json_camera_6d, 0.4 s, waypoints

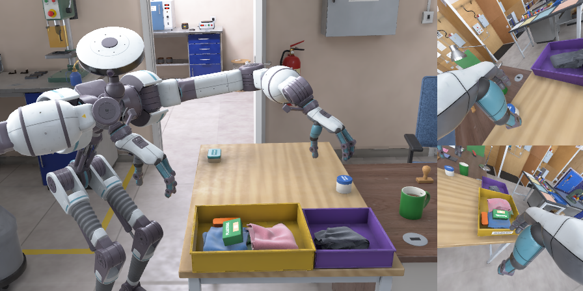R -191 117 1275, 9 89 45, 85 17 -50, 100, tips 21 -2 153, 30 118 155, 6 119 155. L 391 32 1497, 13 95 29, -82 -6 58, 90, tips 22 -3 153, 30 -113 155, 6 -113 154. Base. Camera 757, -3 -93 -37
{"right": {"position": [-0.191, 0.117, 1.275], "rotation": [0.522, -0.423, 0.740, 0.848, 0.166, -0.503], "gripper": 0.100, "thumb": [0.021, -0.002, 0.153], "index": [0.030, 0.118, 0.155], "middle": [0.006, 0.119, 0.155]}, "left": {"position": [0.391, 0.032, 1.497], "rotation": [-0.564, 0.314, -0.764, -0.815, -0.064, 0.575], "gripper": 0.090, "thumb": [0.022, -0.003, 0.153], "index": [0.030, -0.113, 0.155], "middle": [0.006, -0.113, 0.154]}, "base": [0.000, 0.000, 0.000]}

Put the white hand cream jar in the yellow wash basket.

{"right": {"position": [-0.190, 0.117, 1.275], "rotation": [0.522, -0.423, 0.740, 0.848, 0.166, -0.503], "gripper": 0.101, "thumb": [0.021, -0.003, 0.153], "index": [0.030, 0.118, 0.155], "middle": [0.006, 0.119, 0.155]}, "left": {"position": [0.456, 0.069, 1.551], "rotation": [-0.437, 0.343, -0.831, -0.888, -0.016, 0.460], "gripper": 0.090, "thumb": [0.021, -0.003, 0.153], "index": [0.030, -0.113, 0.154], "middle": [0.006, -0.113, 0.154]}, "base": [0.000, 0.000, 0.000]}
